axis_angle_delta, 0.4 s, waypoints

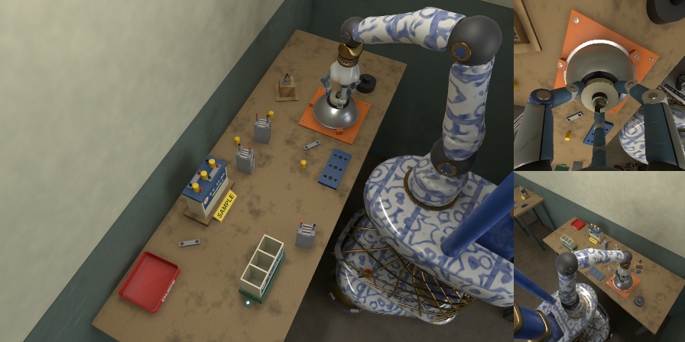R 436 -78 92, 1 0 -100, -100 -5 -1, 51, tips 0 -33 147, 29 17 147, -29 17 148. Base. Camera 121 774 1043, 32 -42 -85, -81 -59 -2

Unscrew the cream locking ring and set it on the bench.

position: 0.0 0.0 0.0; rotation: 0.00 0.01 1.00 3.9; gripper: 3.3; thumb: 0.0 2.5 -1.2; index: -3.2 -1.9 -1.9; middle: 3.2 -1.9 -1.9
